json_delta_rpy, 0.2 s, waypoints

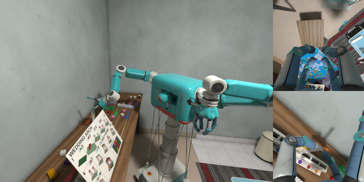R 609 -319 219, 65 -52 -56, -63 -78 0, 20, tips 0 -16 111, 96 0 109, 0 17 111, -96 0 109. L 286 413 360, 0 0 -100, -62 -78 0, 23, tips 0 18 123, 18 0 123, 0 -18 123, -18 0 123. Base. Camera 805 667 710, -49 -80 -33, -86 51 3

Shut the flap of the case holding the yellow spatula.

{"right": {"position": {"x": -3.4, "y": 2.1, "z": 0.0}, "rotation": {"roll": 4.7, "pitch": 5.2, "yaw": 0.7}, "grip": 0.15, "thumb": {"thumb_x": 0.0, "thumb_y": -0.1, "thumb_z": 0.1}, "index": {"index_x": -1.0, "index_y": 0.0, "index_z": 0.3}, "middle": {"middle_x": 0.0, "middle_y": 0.4, "middle_z": -0.1}, "ring": {"ring_x": -0.3, "ring_y": 0.0, "ring_z": -0.3}}, "left": {"position": {"x": -0.5, "y": -0.3, "z": 0.3}, "thumb": {"thumb_x": 0.0, "thumb_y": 0.2, "thumb_z": 0.1}, "index": {"index_x": -0.3, "index_y": 0.0, "index_z": 0.2}, "middle": {"middle_x": 0.0, "middle_y": 0.3, "middle_z": 0.2}, "ring": {"ring_x": 0.3, "ring_y": 0.0, "ring_z": 0.2}}, "base": {"forward": 0.7, "left": 0.0, "turn_left": 0.0}}
